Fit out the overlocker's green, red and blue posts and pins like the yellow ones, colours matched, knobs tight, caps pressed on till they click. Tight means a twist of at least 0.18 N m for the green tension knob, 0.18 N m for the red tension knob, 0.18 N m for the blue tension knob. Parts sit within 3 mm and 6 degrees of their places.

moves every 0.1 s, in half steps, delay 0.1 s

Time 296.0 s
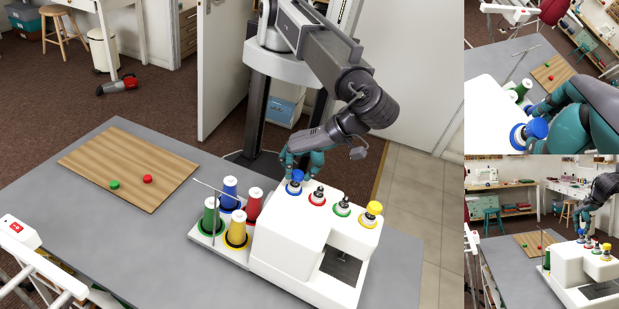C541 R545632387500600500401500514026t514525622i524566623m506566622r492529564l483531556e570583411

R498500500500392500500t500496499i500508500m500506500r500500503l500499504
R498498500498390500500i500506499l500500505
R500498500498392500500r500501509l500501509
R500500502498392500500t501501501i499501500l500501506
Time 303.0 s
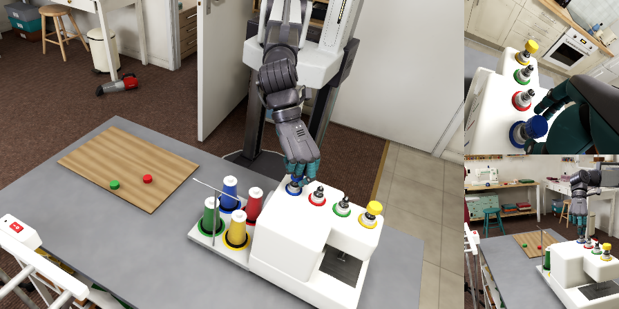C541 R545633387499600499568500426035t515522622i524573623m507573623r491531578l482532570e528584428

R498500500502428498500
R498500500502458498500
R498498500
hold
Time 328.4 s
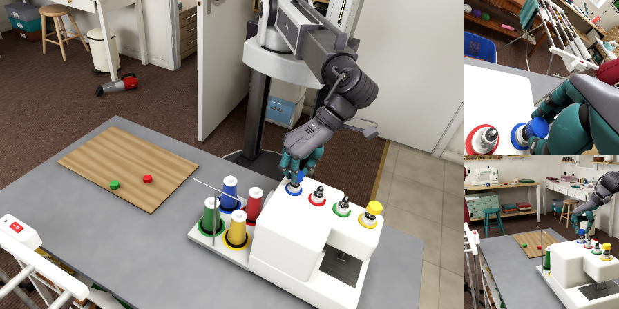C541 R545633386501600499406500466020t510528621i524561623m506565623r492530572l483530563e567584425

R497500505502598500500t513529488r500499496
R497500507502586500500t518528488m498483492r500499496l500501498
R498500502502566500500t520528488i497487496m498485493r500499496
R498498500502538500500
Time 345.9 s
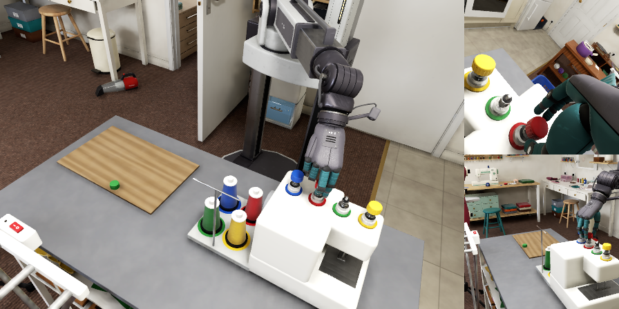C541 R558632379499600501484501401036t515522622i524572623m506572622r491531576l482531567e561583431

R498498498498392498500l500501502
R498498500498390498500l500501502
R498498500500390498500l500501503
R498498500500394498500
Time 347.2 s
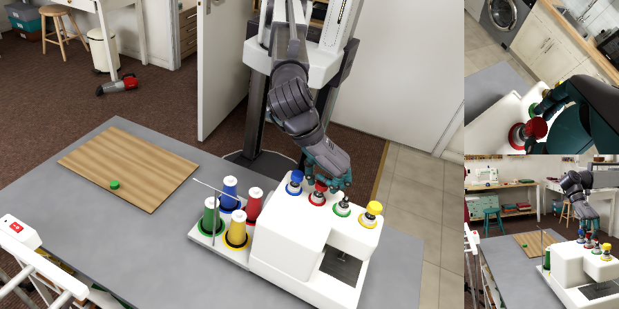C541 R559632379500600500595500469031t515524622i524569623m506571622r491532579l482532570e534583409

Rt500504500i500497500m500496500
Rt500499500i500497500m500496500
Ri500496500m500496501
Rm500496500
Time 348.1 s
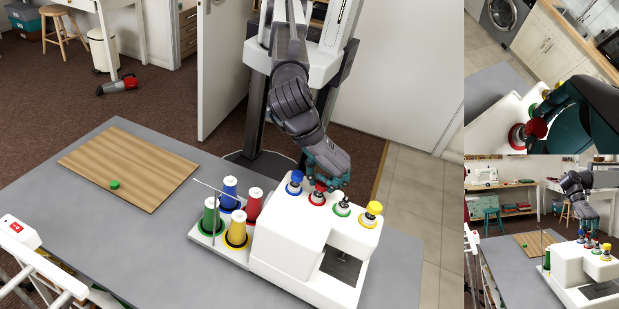C541 R559632379500600500595500468023t515526622i523564623m506565623r491531577l482532569e534583410

R498498498500552498500t500507498i500495499m500495498r500499496l501499496
R496498499500580498500r500499496l501499496
R496498499500598500500t501509498r500499496
R496498499500606500500r500499496l501500496
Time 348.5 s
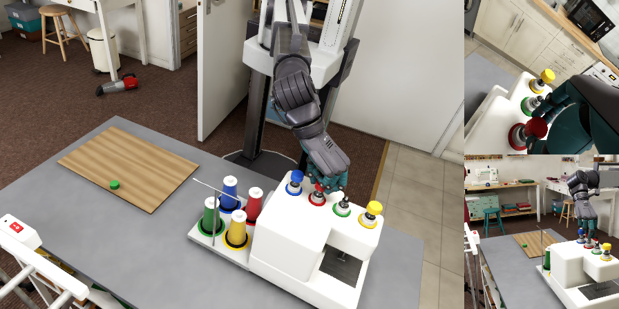C541 R559632379500600501565500424023t515526622i524563623m506565622r492530572l483531563e540583422

R496498499498608500500t501509498m499494498r500499496l501500496
R496498501498608500500t501511497i498494499r500499496
R496498501498608500500m500493498r500499496l500500497
R496498499500608500500m500493498r500500496
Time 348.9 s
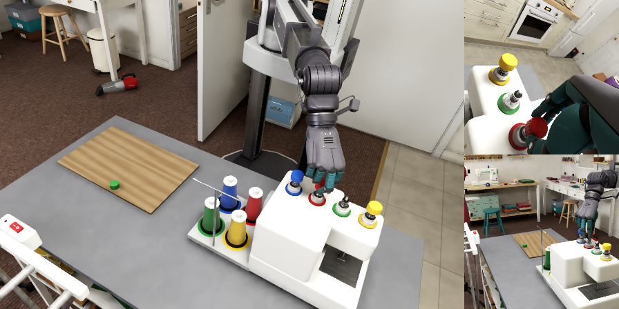C541 R558632379501600500502500400022t515527622i524564623m506564623r492529569l484531559e551583431

R496498499500610500500r500500496l500500498
R496498501500610502500r500500496
R496500501502608502500
R496500501502608502500
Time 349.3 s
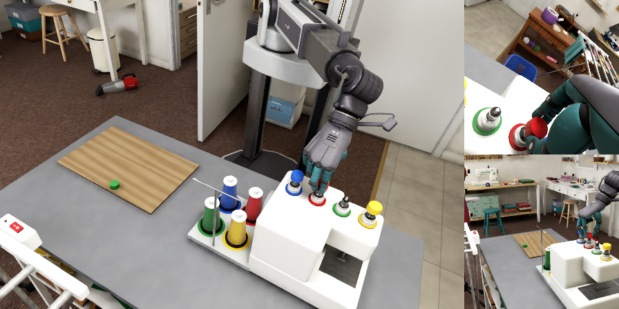C541 R558632379501600499430500428022t515526622i523563623m506564623r492529565l483531557e569583428

R496500501502610500500
R496500503502610500500
R496500503504606499500
R498500502504592499500
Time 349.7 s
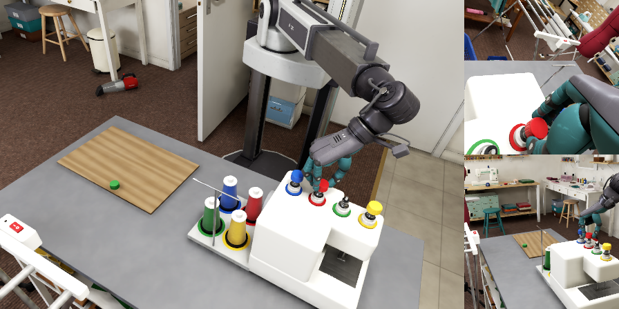C541 R558632379501600498400501508022t514526622i523562623m506563623r492528565l483531556e581583407

R498498500504572499500
R498498500504542499500
Rt503513497m500495498
hold
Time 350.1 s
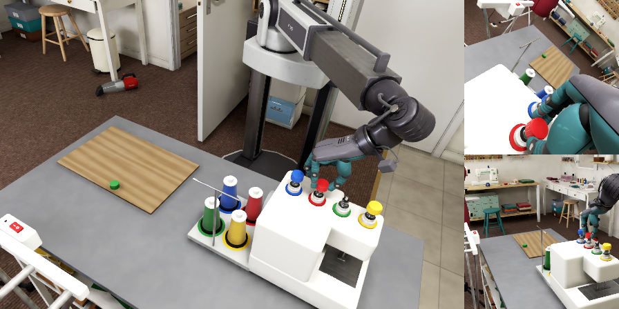C541 R558632380500600499409500541022t514526622i523562623m506564623r492528565l483531556e580583397

Rt503509498i500498500m500497499
Rt502506498
R498500500t500502500i500499500m500499500r500500499
R496500501500494500500t499500500i499500500m500500499r500500501
R498500498500472500500t500499500m500501500r499500500
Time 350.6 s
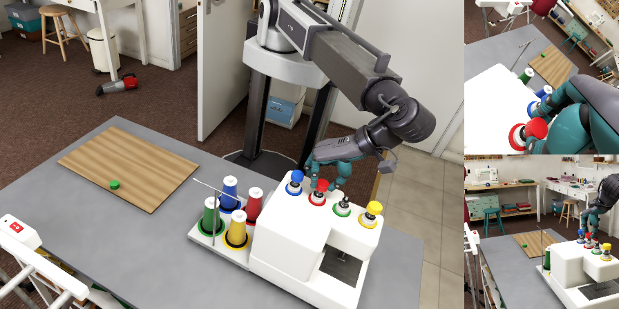C541 R558632380500600500408500540024t514525622i524563623m506564623r492528565l483531556e580583397

R498500498500446500500i500501500r500500499
R498500500500420500500t500499499i500501500m500501500r500500499
R498500500500402500500t499497500i500503500m500503500
R500498500498394500500t500495500i500508500m500507500r500500503l500500503
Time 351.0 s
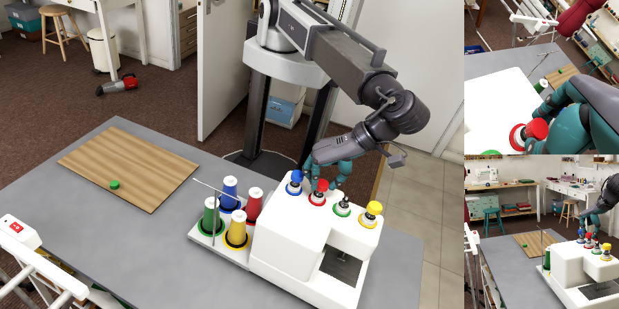C541 R558632379501600500400501497027t515523622i523564623m506565623r492528565l483531556e580583411

R500498500498392500500t500497500i500508500l500500505
R500498500498390500500t501500500r499502508l499501510
R498498498498390500500t500502500m500502500r499502507l500501506
R498498498496392501500t500503500r500501505
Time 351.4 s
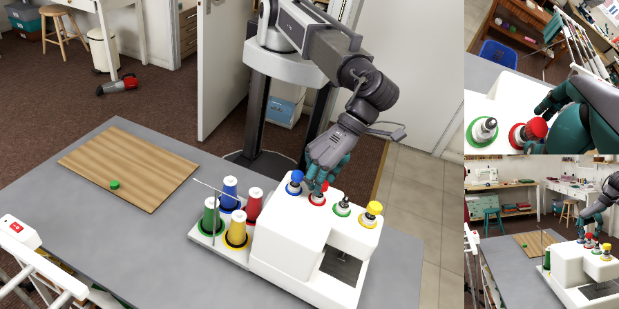C541 R558632379500600501432501427037t515520622i523572623m506572623r492529572l482531563e569583427

R498498500496392499500t500502500i501500500r500501503l500501502
R498500500498392498500r500501503l500501502
R498498500498392498500r500501503l500501506
R498498500498392498500
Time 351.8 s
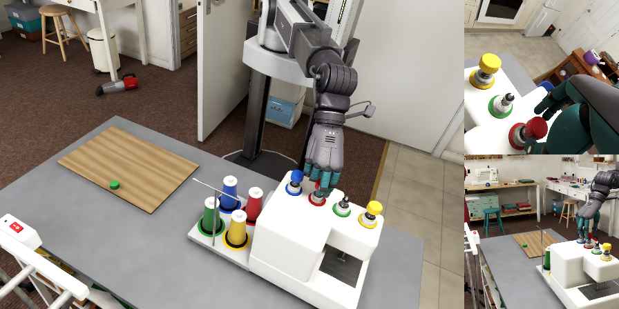C541 R558632379499600501504501400035t515523622i524573623m506573623r491531576l482532566e552583431

R498498500500392498500
R498500500500390498500
R498500500500392498500
R498498500500408498500
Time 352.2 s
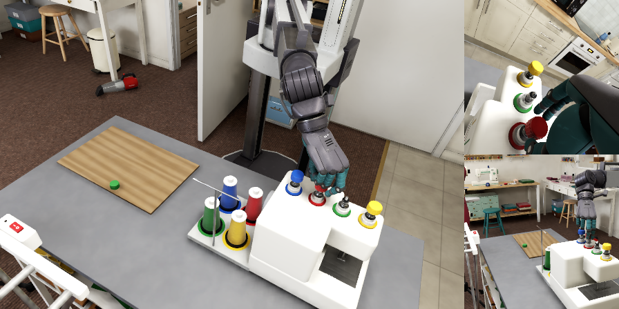C541 R559632379499600500573500432035t515523622i524572623m506573623r492531578l482532570e537583418

R498498500502428498500
R498498500502458498500
hold
R498500500
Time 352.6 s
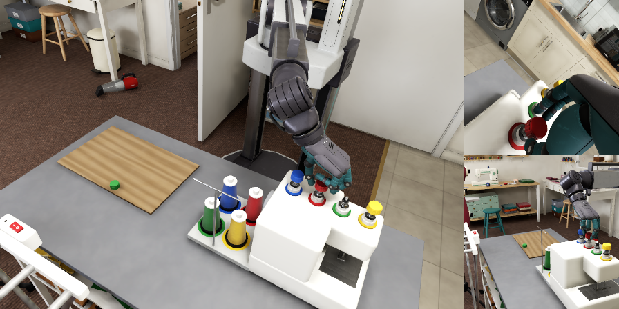C541 R559632379500600499595500469035t515523622i524572623m506573623r492531578l482532570e534583410

hold
hold
hold
Rt500503500i500495500m500497500
Rt500505500i500493500m500495500
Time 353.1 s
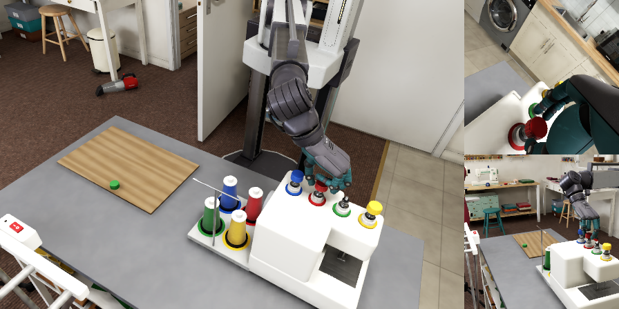C541 R559632379501600500595499469034t515523622i524572623m506572623r492531578l482532570e534583409

Ri500493500m500495500
Rt500499500i500493499m500495500
Rt500499500i500493499m500495500
Ri500496500m500495500
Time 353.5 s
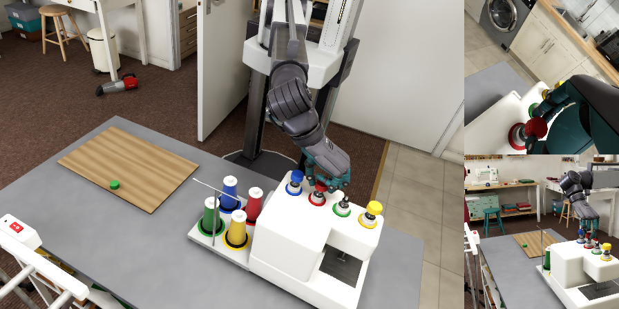C541 R559632379501600500595499469025t515524622i524563623m506566623r492531578l482532570e534583409

Ri499500500m500495500
Rt500502500i499500500m500499500
Rt501507499i499497500m500498499r500500498l500500499
Rt501511498i499495499m500496498r500499496l501499497
R496500501500514500500t501509498l501499496
R496500501500540500500t500510498i499493499m500494498r500499496l502499496
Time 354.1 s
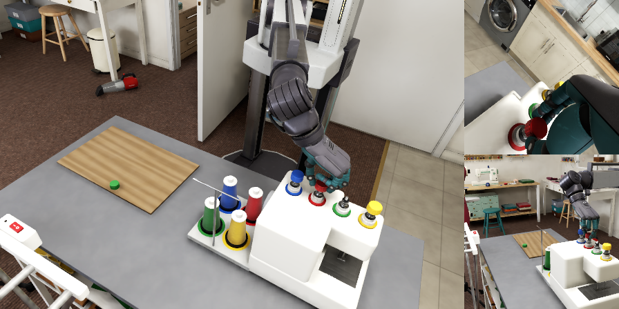C541 R559632379501600500595499468023t515526622i524563623m506564623r492531576l482532568e534583410

R498500498500568500500r500499496l501499496
R496498499500590500500t501510497i499492498m499493497r500499496l501499496
R496498499500604500500t502512496m499492497r500499496l501499496
R496500499498608500500t502513496r500499496l501500496
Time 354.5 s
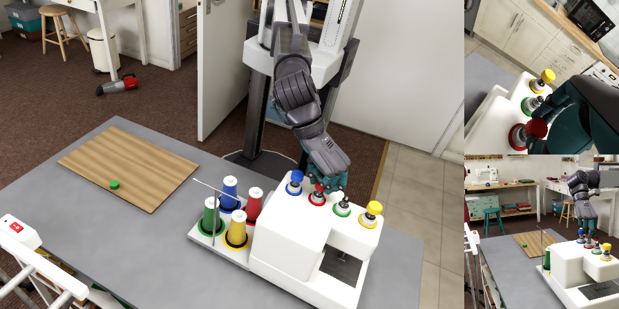C541 R559632379500600501572500431022t514526622i524562623m507564623r492530573l483531563e539583420

R496498499498608500500r500499496
R496498501498608498500r500499496l500500498
R496498501498608500500r500499496l500500498
R496498501500608500500
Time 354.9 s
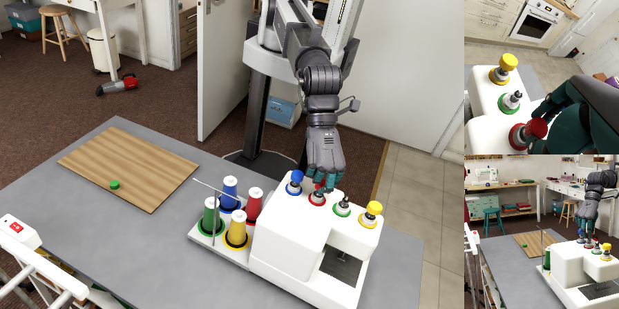C541 R558632379501600501502501400022t515526622i524562623m506564623r492528569l484530559e553583431

R496498499500610500500r500500497l500501499
R496498501500610500500
R496498501500610502500
R496500501502610502500r500501497
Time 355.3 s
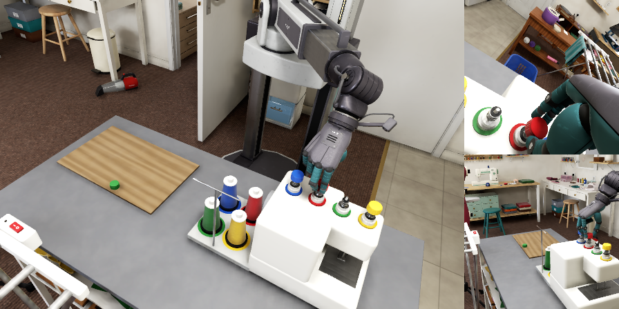C541 R558632379501600499424501435022t515526622i524562623m506564623r492528566l483531557e574583423

R496500501502610500500
R496498501502608500500
R496498503504600499500
R498500502504584499500
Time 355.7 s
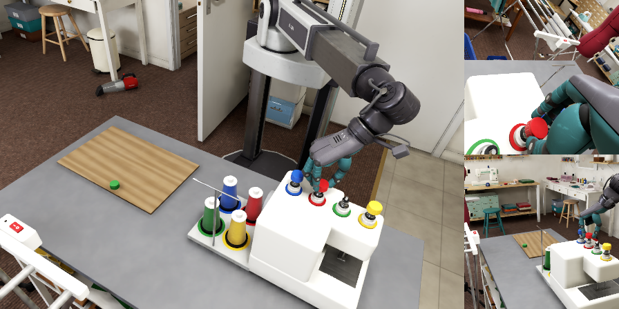C541 R558632379501600498400501499022t514526622i524562623m506563623r492529564l483531557e580583409

R498498500504556499500
R498498500502526500500
hold
hold
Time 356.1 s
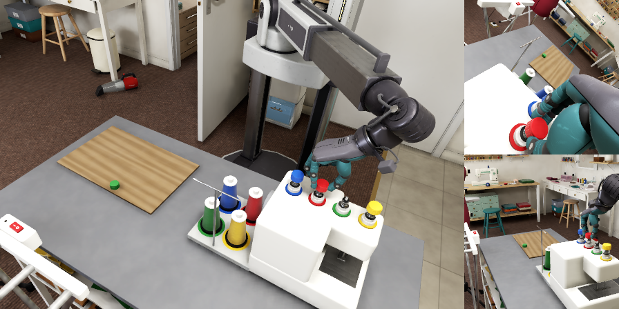C541 R558632380500600499409500541022t514526622i524562623m506563623r492529564l483531557e580583397

hold
Rt501507499i499497500m500496499r500500499
R498500500500494500500t500499500i500501500m501500500r500499500l500500499
R498500500500472500500m500501500r499500500l500500499
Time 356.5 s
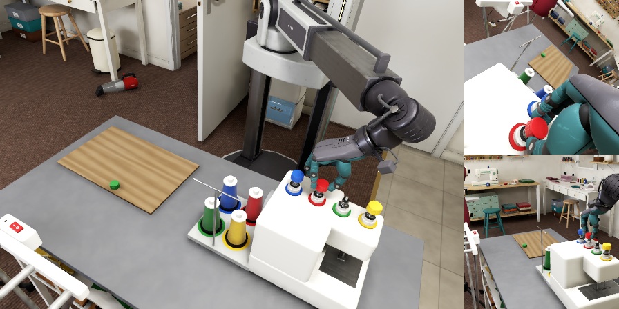C541 R558632380500600500408500540023t514525622i524562623m506563623r492529564l483531557e580583397

R498500498500446500500r500501500l500500501
R498500498500420500500t500499500i500501500m499501500r500501500l500500501
R498500498500402500500m500501500
R498498500498394500500t499496500i501508500m500505500l500500501
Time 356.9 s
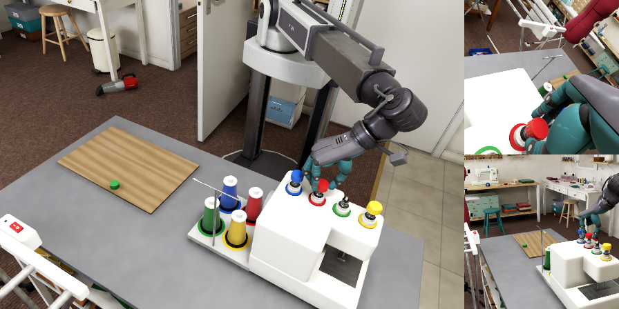C541 R558632379501600501401501487026t515523622i524564623m506565623r492529565l483531557e580583411

R500498500498392500500t500496500i500511500m500507500r500500503l500500506
R500498500498390500500t500498500i500509500r500499506l500500509
R500498498496390501500t501501500r499501509l500499508
R500498500496390501500t501502500i499499499l500501507
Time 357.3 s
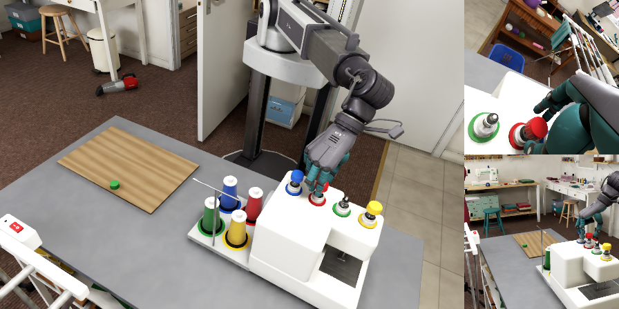C541 R558632379500600501439501421037t514521622i524574624m506572623r492529571l482531564e569583428

R498498500498392498500r499502505
R496498499498392498500l500502504
R496498499498392498500r500501503
R498498500498392498500l500501502
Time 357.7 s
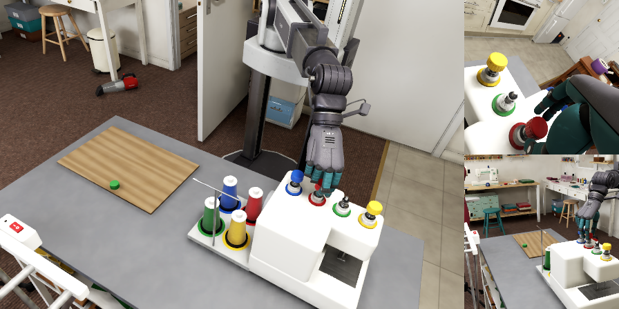C541 R558632379499600501513501401035t515522622i523572623m506572623r491531577l482532569e552583431

R498500500498392498500l500500502
R498500500500390498500
R498498500500392498500
R498498500500408498500
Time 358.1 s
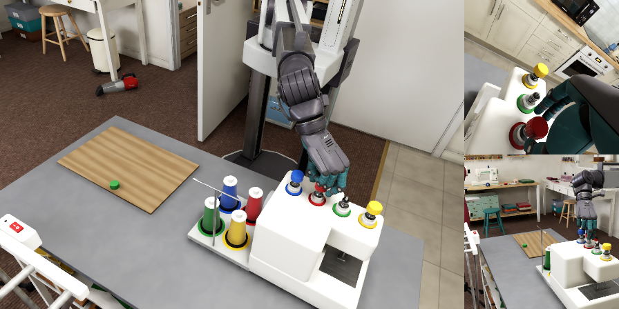C541 R559632379499600500580500439035t515522622i523572623m506572623r492531578l482532571e537583418

R498500500502430498500
R498500500502460498500
R498498498502484498500
R498498500
